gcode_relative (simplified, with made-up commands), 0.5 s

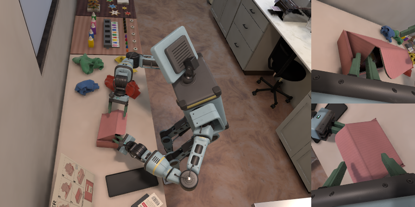R 537 18 178, 17 49 -86, 87 -48 -10, 88. L 561 153 98, 54 -74 -40, -62 -67 41, 14. Base. Camera 673 952 1382, -25 -61 -75, -97 23 13

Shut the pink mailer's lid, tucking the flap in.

T1 G91 G1 X10.9 Y40.2 Z-4.6 A-2.7 B5.0 C14.3 S87.6
T2 G91 G1 X0.0 Y0.0 Z0.0 A0.0 B0.0 C0.0 S13.1
